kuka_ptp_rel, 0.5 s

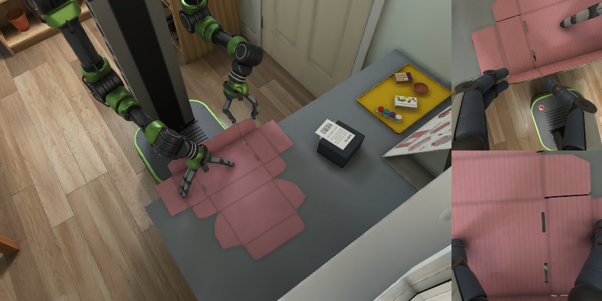R joints -11 -2 95 37 -66 85, 532 -88 720, 42 -3 -91, -2 -100 3, 126, tips 0 -104 126, 12 102 129, -12 102 129. L joints 3 -17 121 42 -97 61, 421 147 799, 45 -10 -89, -39 -92 -10, 58, tips 0 38 145, 12 -37 147, -12 -37 147. Torso joints 584. Base. Camera 1076 -255 1845, -47 22 -86, 55 83 -9

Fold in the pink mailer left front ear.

L: PTP_REL {A1 15.18, A2 3.05, A3 -11.05, A4 8.33, A5 -4.95, A6 -10.51}
L: GRIP(58.6)
